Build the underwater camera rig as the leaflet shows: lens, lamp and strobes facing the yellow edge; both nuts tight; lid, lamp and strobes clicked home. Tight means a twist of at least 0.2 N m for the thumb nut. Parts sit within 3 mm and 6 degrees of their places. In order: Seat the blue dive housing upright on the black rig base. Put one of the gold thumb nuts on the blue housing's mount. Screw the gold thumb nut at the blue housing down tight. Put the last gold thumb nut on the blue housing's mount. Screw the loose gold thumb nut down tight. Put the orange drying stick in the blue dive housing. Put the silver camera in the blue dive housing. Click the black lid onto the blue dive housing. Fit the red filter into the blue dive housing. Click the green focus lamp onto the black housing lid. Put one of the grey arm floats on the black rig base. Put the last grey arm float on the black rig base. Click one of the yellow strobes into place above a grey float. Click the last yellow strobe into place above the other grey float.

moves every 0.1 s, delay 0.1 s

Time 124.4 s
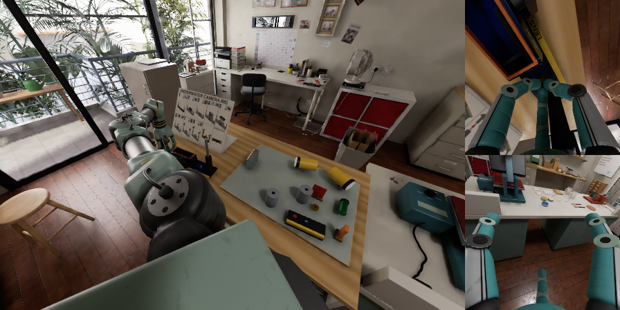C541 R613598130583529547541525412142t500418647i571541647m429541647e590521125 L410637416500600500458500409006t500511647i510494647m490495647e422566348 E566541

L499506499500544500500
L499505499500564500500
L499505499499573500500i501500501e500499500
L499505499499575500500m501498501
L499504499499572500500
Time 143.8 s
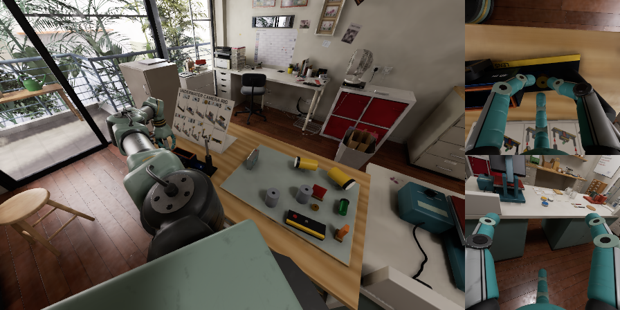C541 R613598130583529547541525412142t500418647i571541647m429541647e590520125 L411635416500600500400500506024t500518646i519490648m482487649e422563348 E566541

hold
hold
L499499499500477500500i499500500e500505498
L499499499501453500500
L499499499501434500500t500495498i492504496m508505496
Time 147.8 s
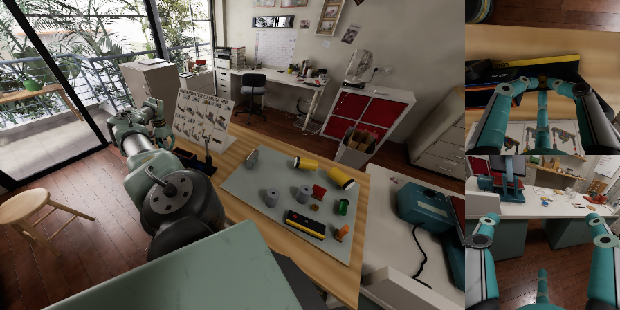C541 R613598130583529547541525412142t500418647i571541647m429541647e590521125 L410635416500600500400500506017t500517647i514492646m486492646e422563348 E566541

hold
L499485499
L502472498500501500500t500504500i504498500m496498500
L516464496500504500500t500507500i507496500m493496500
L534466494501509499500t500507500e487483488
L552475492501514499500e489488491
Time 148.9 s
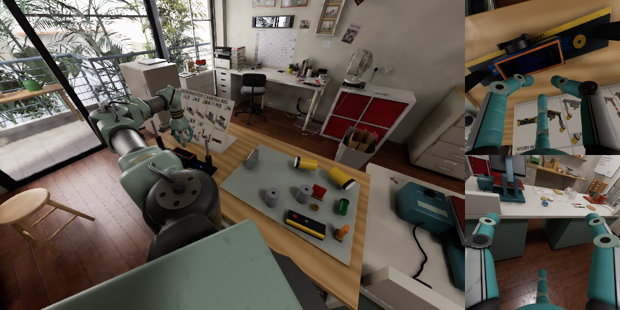C541 R612598130583529547541525412142t500418647i571541647m429541647e590521125 L439621413501600502405500531033t500525647i521488646m478488646e418556345 E566541

L571493490502519499500
L571493490502518499500
L571493490502518499500
L571493490502518499500e526500520
L571494491502519499500e530502522
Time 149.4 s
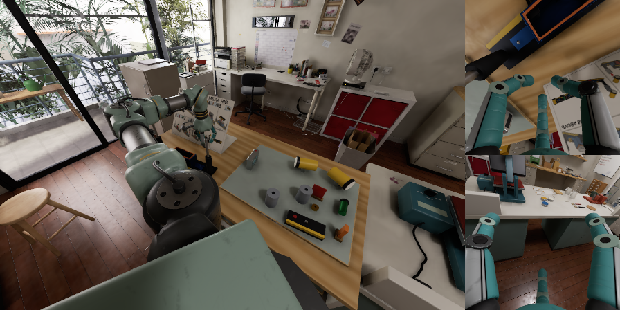C541 R612598130583529547541525412142t500418647i571541647m429541647e590521125 L468619410502600505416499555033t500525647i521488646m478488646e424555350 E566541

L571493490502519499500e534502524
L571493488502519500500e536501523
L570494485502519500500
L569494480503519500500
L566495475503519500500
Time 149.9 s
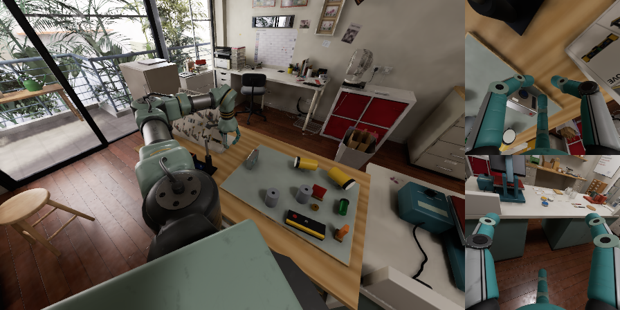C541 R612598130583529547541525412142t500418647i571541647m429541647e590520124 L497617405504600507434497575033t500525647i521488646m478488646e437555359 E566541

L563495468503519500500
L560496461503519500500
L556497455503519500500
L553498451503519500500
L551499448502519501500
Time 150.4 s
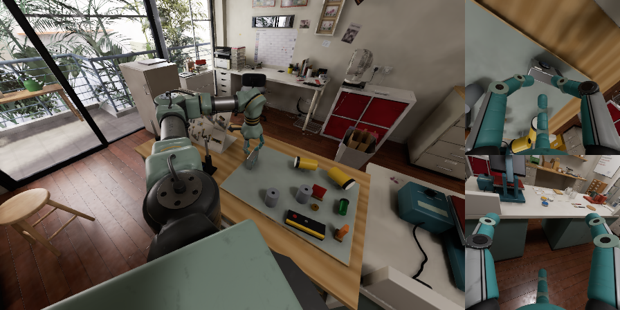C541 R612598130583529547541525412142t500418647i571541647m429541647e589520124 L523616391505599510457493590033t500525647i521488646m478488646e451555366 E566541

L549499447502519501500
Re501499501 L549499447502519501500e547498510
L548498447503518501500
L548498446503518501500
L548498446503518501500
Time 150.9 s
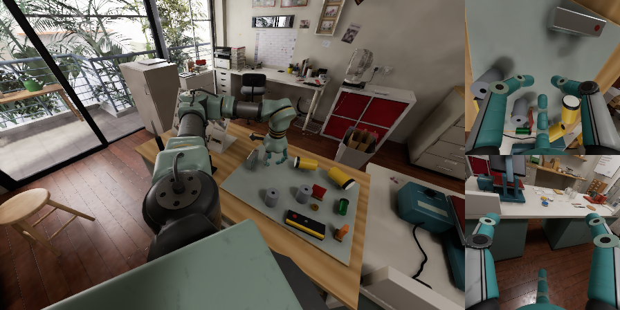C541 R612598130583529547541525412142t500418647i571541647m429541647e589520124 L544616370507599512482489598033t500525647i521488646m478488646e468555371 E566541

L548499446503518501500
L549499446503518501500
L548499446503519501500
L548500447503519501500e569495488
L546507448503520502500e568499485
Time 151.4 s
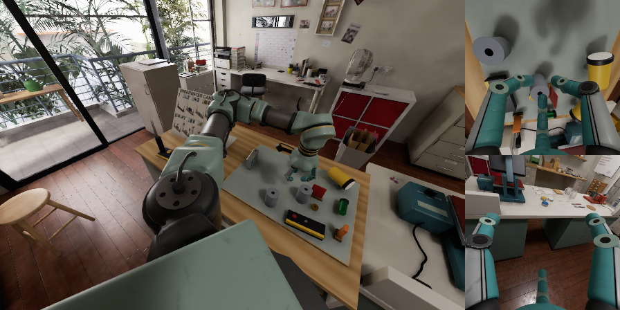C541 R612598130583529547541525412142t500418647i571541647m429541647e589520124 L564616349508599515508484598033t500525647i521488646m478488646e493555371 E566541

L544517452504521502500e566504480
L535531461504521502500
L525542471504521502500
L513544484503517502500
L505538492502513501500
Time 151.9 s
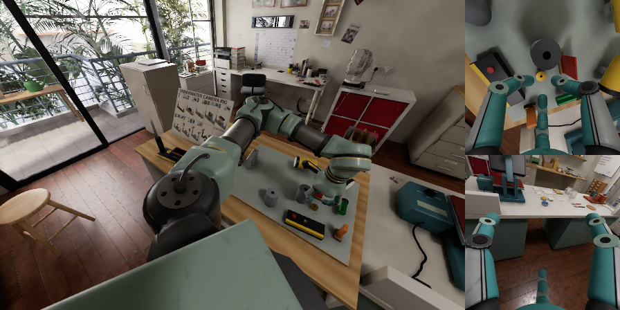C541 R612599130583529547541526412142t500418647i571541647m429541647e588520125 L579626332509598518536480591033t500525647i521488646m478488646e517557365 E566541

L500524498
hold
hold
L499500500
hold
L499499501
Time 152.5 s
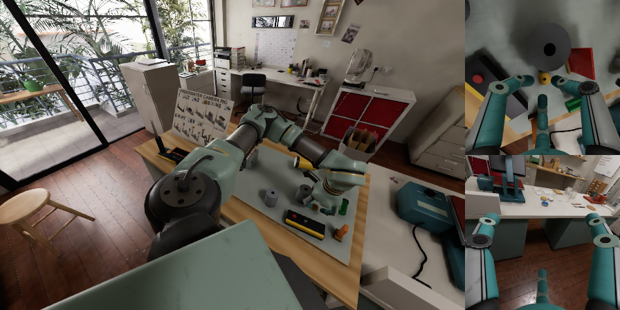C541 R612598130583529547541526412142t500418647i571541647m429541647e588520124 L580635331510598518544479587033t500525647i521488646m478488646e521563363 E566541

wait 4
L499499501
hold
hold
L499502503500505500500
L500505504500509500500
L500509505500512500500
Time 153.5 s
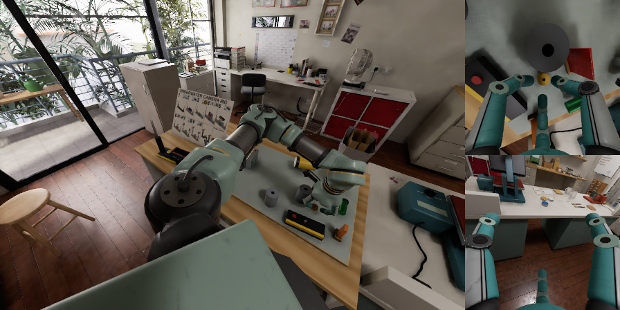C541 R612599130583529547541526412142t500418647i571541647m429541647e588520124 L580635331510598518546479586033t500525647i521488646m478488646e520563363 E566541

L501511505500512500500
L501514505500509500500
L501516505500506500500
L500513503
hold
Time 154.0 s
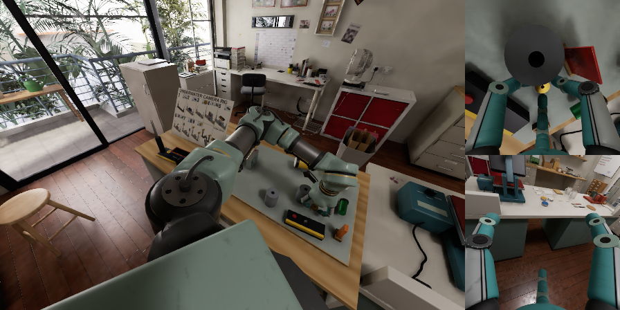C541 R612598130583529547541525412142t500418647i571541647m429541647e588520124 L581641333512598517557479579033t500525647i521488646m478488646e519565363 E566541

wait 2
L499499500
hold
Lt500495500i496502500m504502500
hold
Lt500495500i496502500m504502500
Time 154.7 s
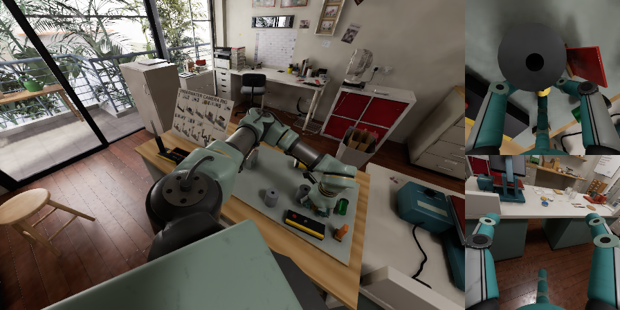C541 R612598130583529547541525412142t500418647i571541647m429541647e588520124 L582642333513598516558479579030t500522647i520489647m480488647e519566363 E566541

Lt500495500i496502500m504502500
Li496502500m504503500
Lt500498499i497502499m503502499
Lt500495497i493504496m507504496
Lt500492496i489506494m511506494
Lt500492496
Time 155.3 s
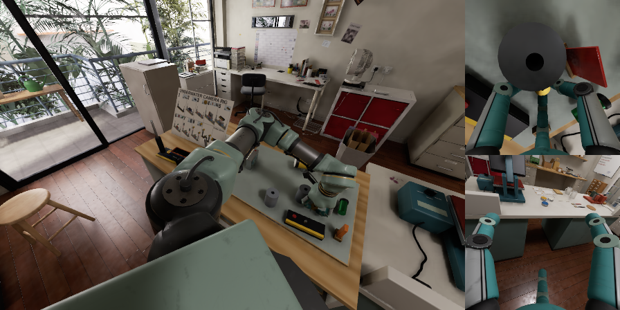C541 R612598130583529547541525412142t500418647i571541647m429541647e588520124 L582642333513598516558479579023t500519647i517490647m483490647e519566363 E566541

hold
L499492500
L498480500
L497464495
L493451485
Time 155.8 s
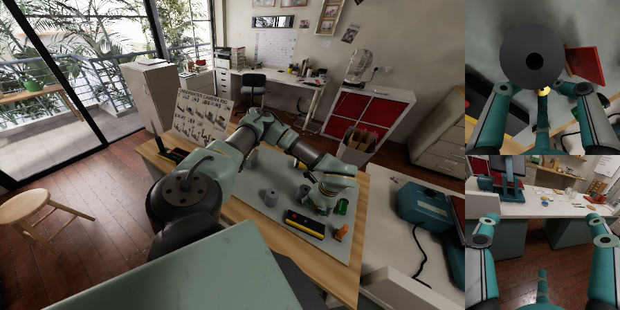C541 R612598130583529547541525412142t500418647i571541647m429541647e588520124 L581640333512598516558479579021t500517646i517491646m483491646e519565363 E566541

L485446483500499500500
L473447490
L463458510
L458473532500499500500
L456487549
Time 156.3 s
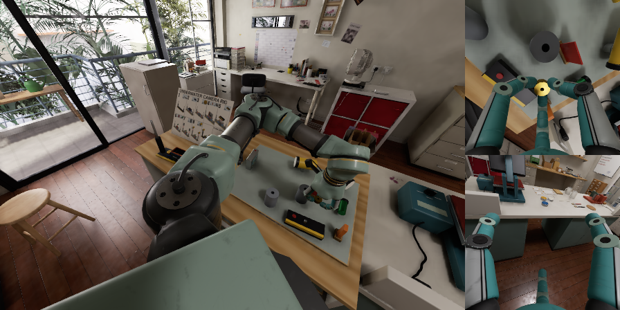C541 R612599130583529547541526412142t500418647i571541647m429541647e588520125 L575621330513598517557479580021t500517646i517491646m483490646e515554366 E566541

L456496558e430495516
L455497559
L454497557500499500500
L452494554
L448492551
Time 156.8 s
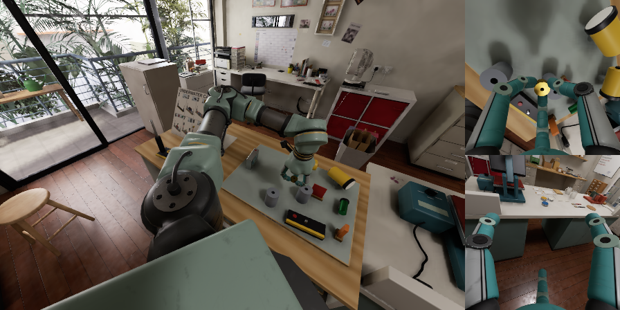C541 R612598130583529547541525412142t500418647i571541647m429541647e589520124 L557617351513598516556479580021t500517646i517491646m483490646e487552371 E566541

L445489547
L442488543
L440486540500499501500
L439484538
L439483537
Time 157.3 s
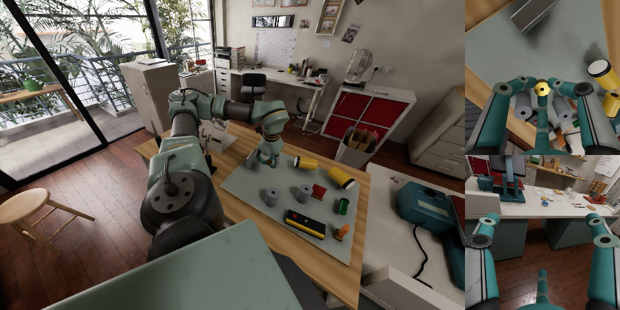C541 R612598130583529547541525412142t500418647i571541647m429541647e589520124 L536613370513598517556479581021t500517646i517491646m483490646e458554369 E566541

L440481537
L441480538500499500500
L443479540
L445479541
L449479540
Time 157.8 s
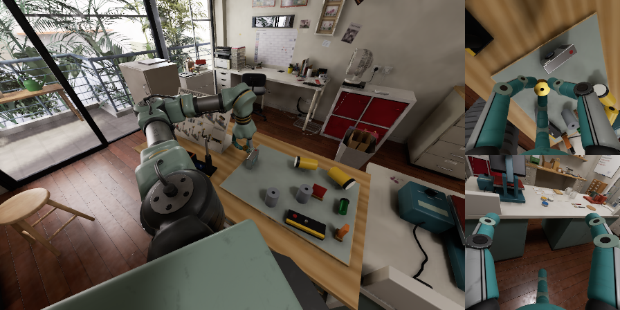C541 R612598130583529547541525412142t500418647i571541647m429541647e589520125 L512606386512598516555479581021t500517646i517491646m483490646e437557360 E566541

L457481535e484500489
L466484529e490501493
L477488520
L487493511t500494498m511505495
hold
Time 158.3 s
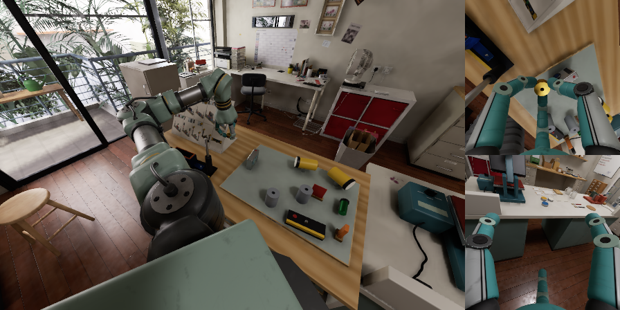C541 R612598130583529547541525412142t500418647i571541647m429541647e590520125 L495600400512598516554480581021t500517646i517491646m483490646e429558355 E566541

L498498500
L499498499500499500500
hold
hold
hold
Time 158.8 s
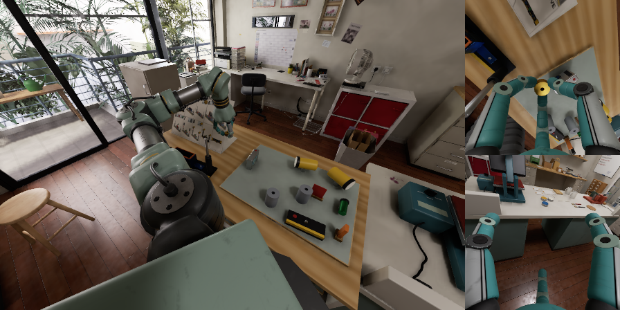C541 R612598130583529547541525412142t500418647i571541647m429541647e589520124 L493599401512598517554480582021t500518646i517491646m484490646e429558355 E566541

R499494499e501495501 L499494499e501495500
R499486499e501487501 L499486499e501487500
R499476499e501477502 L499476499e501478501
R499469499e500470503 L499468499e501472501
R499469499e500470502 L499468499e501473501
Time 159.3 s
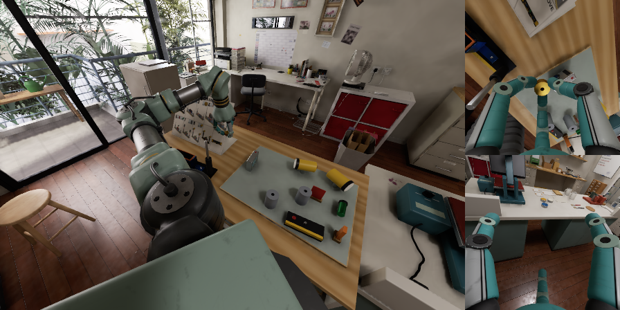C541 R612597130583529547541525412142t500418647i571541647m429541647e589521125 L493598401512598517554480582021t500518646i517491646m484490646e429559355 E566541

R499470499e500471502 L499469499e501473501
R500473500e501474501 L500473499e501475501
R500474500e501475500 L500474499e501474501
R500478500e501478498 L500478499e500474500
R499485499e501485496 L499484499e499480499
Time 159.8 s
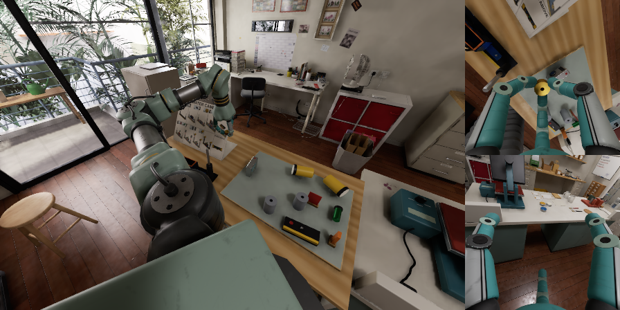C541 R612596130583529547541525412142t500418647i571541647m429541647e589520125 L494597401512598517554480582021t500518646i517491646m484490646e429559355 E566541

Li489505494m510505495
hold
L499499499
hold
hold
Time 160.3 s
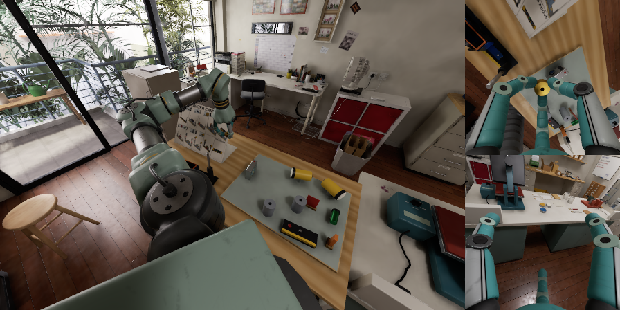C541 R612599130583529547541525412142t500418647i571541647m429541647e590521124 L493600401512598517554480582021t500518646i517491646m484490646e429558355 E566541

hold
R499499499 B500499503
B502497515
B504494533
B507491551
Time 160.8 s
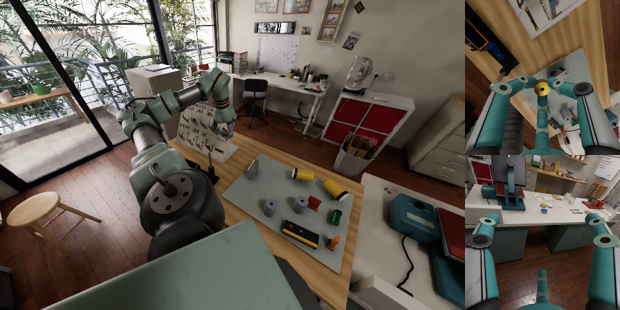C541 R612599130583529547541525412142t500418647i571541647m429541647e589521123 L494600401512598516554480582021t500518646i517491646m484490646e431558355 E566541

B508489561
B508488564
B507489558
B506491546
B504495527
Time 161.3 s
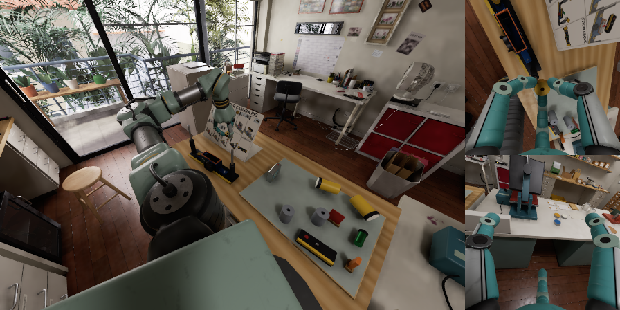C541 R612599130583529548541525412142t500418647i571541647m429541647e587521124 L493600401512598517554480582021t500518646i517491646m484490646e430558356 E566541

hold
hold
hold
hold
hold
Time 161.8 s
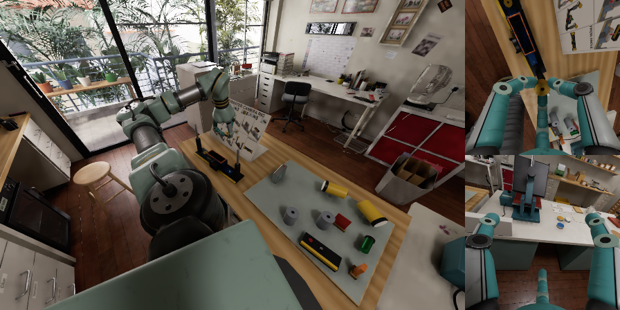C541 R612599130583529547541525412142t500418647i571541647m429541647e590521124 L493600401512598517554479582021t500518646i517491646m484490646e429558354 E566541

hold
hold
hold
hold
hold
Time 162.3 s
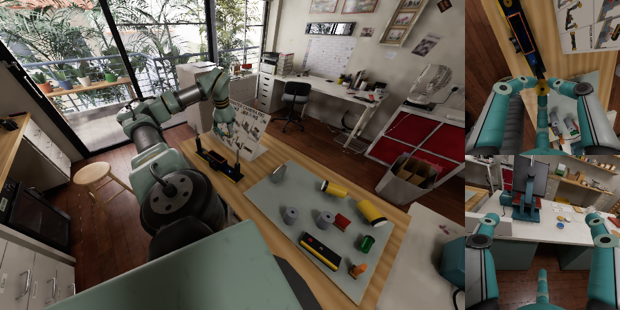C541 R612599130583529547541525412142t500418647i571541647m429541647e589521124 L493600401512598517554480582021t500518646i517491646m484490646e429558355 E566541

hold
L499513499
L500530499
L500548499
L501559499e497511497
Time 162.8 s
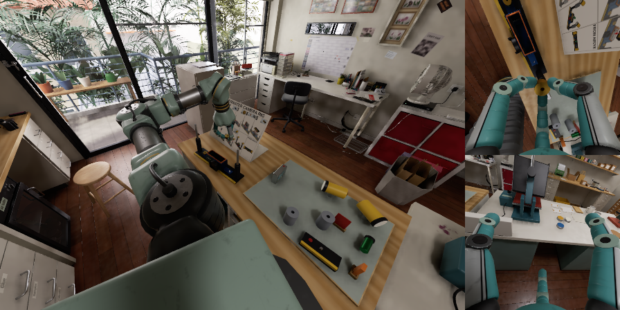C541 R612599130583529547541525412142t500418647i571541647m429541647e590521124 L494605401512598516554480582021t500518646i517491646m484490646e429559354 E566541

L500564499500501500500e499514498
L501567499501501500500e502514500
L501567499e506511503
L501566499e510508506
L500562499
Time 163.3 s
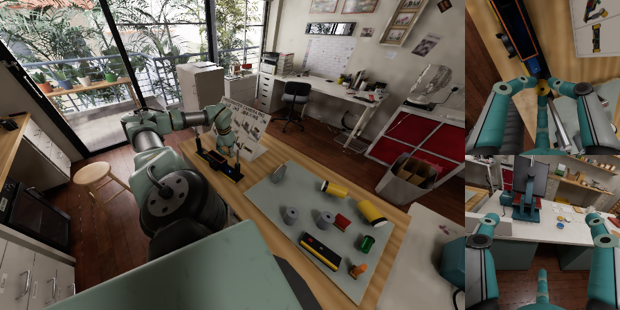C541 R612599130583529547541525412142t500418647i571541647m429541647e590521124 L495632401512598517555480581021t500518646i517491646m484490646e429564354 E566541

L500556499t500493497i489504495m509506495e516498511
L500546499e517493512
L500535499e516491511
L499521499e512494508
hold
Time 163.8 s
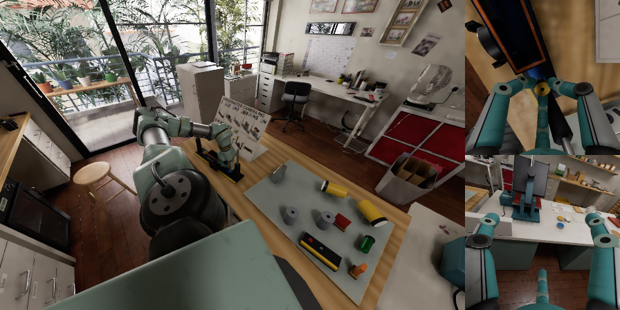C541 R612599130583529547541525412142t500418647i571541647m429541647e590521124 L495653401512598517554480581021t500518646i516490646m483491646e434563358 E566541

L499502499
hold
hold
hold
Li490506496m511505495
hold
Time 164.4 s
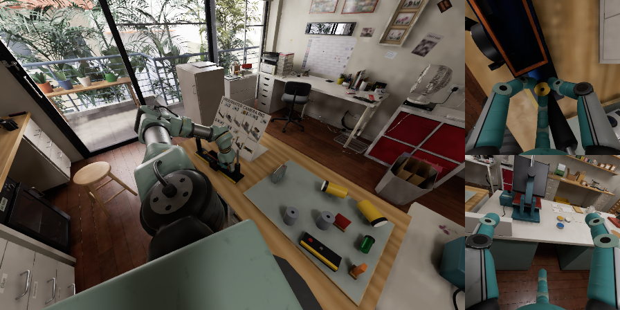C541 R612599130583529547541525412142t500418647i571541647m429541647e590521124 L495655401512598517554479581021t500518646i516490646m483491646e436562359 E566541

L500498499
L500498498
hold
hold
hold
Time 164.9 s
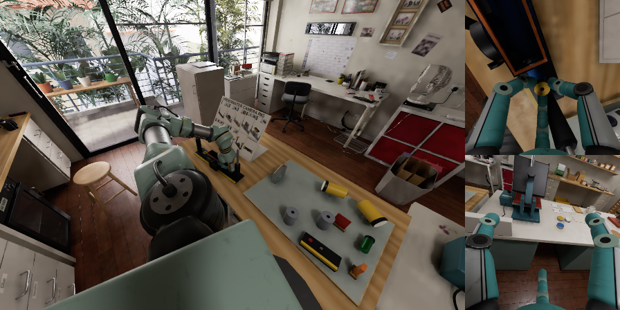C541 R612599130583529547541525412142t500418647i571541647m429541647e590521124 L495655400512598517554479581021t500518646i517491646m483490646e436562359 E566541

L500501498500503502500
L500503497499504504500
L501503498499504504500
L500502498
L500500499500501501500
hold
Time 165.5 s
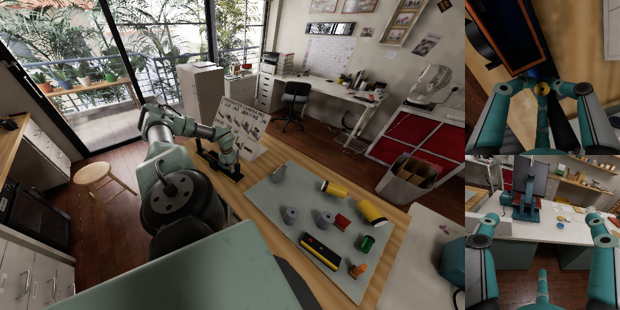C541 R612599130583529547541525412142t500418647i571541647m429541647e589521124 L495656400509598516558482579021t500518646i517491646m483490646e438561360 E566541

hold
L499500500500498500500
L499502500500496500500
L499505500e509495506
L499507500
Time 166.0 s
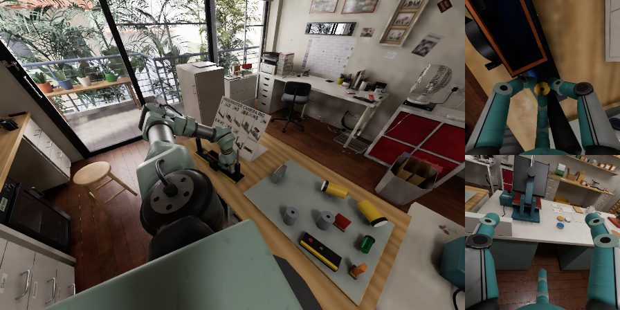C541 R612599130583529547541525412142t500418647i571541647m429541647e590521124 L495657400508598516557482581021t500518646i517491646m483490646e439561361 E566541

hold
hold
hold
Li489505494m510505495
hold
hold
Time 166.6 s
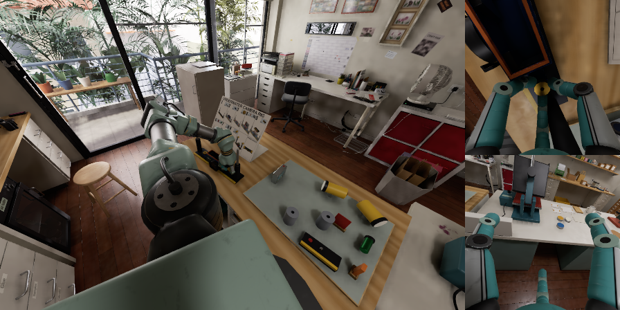C541 R612599130583529547541525412142t500418647i571541647m429541647e589521124 L495659400508598516556482581021t500518646i517491646m484491646e441560362 E566541

hold
L499500499
Lt500495498i492504497m507503497
L499501499t500498499i497501499m503501499
Lt500501500i501500500m499500500
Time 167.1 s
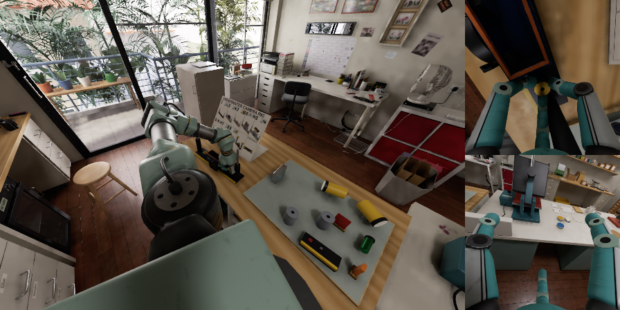C541 R612599130583529547541525412142t500418647i571541647m429541647e589521124 L495659400508598516556482581022t500518646i517491646m483491646e441560362 E566541

L499500498500500498500t500502500i502499500m498499500e501497502
L498500499501500497500
L498499499501500497500
L498499500501500497500
hold
hold
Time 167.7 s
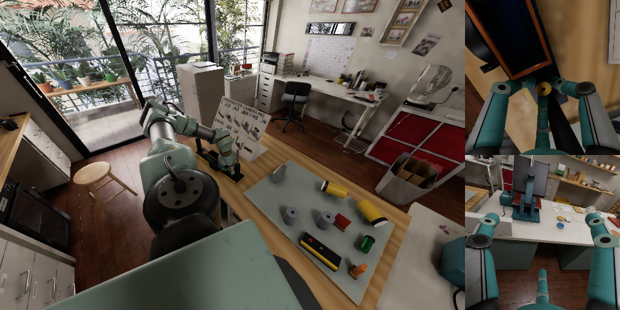C541 R612599130583529547541525412142t500418647i571541647m429541647e589521124 L495659400511598517555480581026t500521647i519490646m481490646e440559361 E566541

hold
hold
L499491499t500499499
L499484499t500500499i497501501m503501501
L500481499499500500500t500500501i491505500m509505500
L499484499498500501500t500497499i496502498m503501498
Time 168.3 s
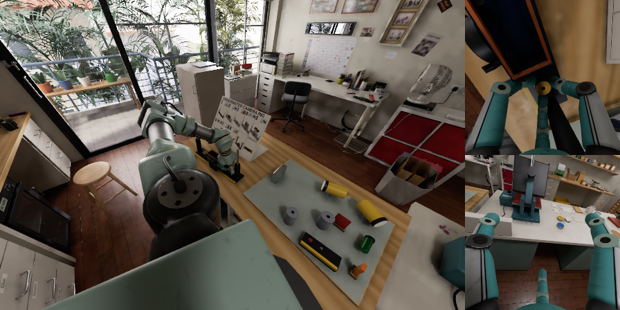C541 R612599130583529547541525412142t500418647i571541647m429541647e589521124 L495658400512598517555479581026t500521646i519490647m481490646e439559361 E566541

L500490500495501504500t500494498i495503496m505503496
L501494501491503507500t500491497i494503496m506503496
L502497502489504509500t500492498
L501498502489504508500t500500502i501499503m499499503
L501499501491503506500t500501503i502499504m498499504
